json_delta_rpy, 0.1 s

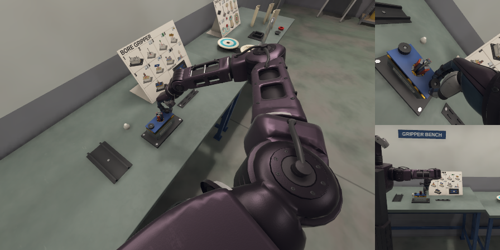R 516 -225 99, -10 -5 -99, 86 49 -11, 22, tips 12 20 105, 20 54 106, 5 55 106, -8 34 55, -18 33 50. Base. Camera 108 -45 618, 45 -33 -83, -60 -80 0

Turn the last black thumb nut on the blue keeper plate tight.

{"arm": {"position": {"x": -0.6, "y": 0.0, "z": -0.5}, "rotation": {"roll": -0.4, "pitch": 0.0, "yaw": -11.1}, "grip": 0.06, "thumb": {"thumb_x": 0.9, "thumb_y": 3.4, "thumb_z": -1.0}, "index": {"index_x": 0.3, "index_y": -1.8, "index_z": -0.8}, "middle": {"middle_x": 0.0, "middle_y": -1.5, "middle_z": -1.2}}}
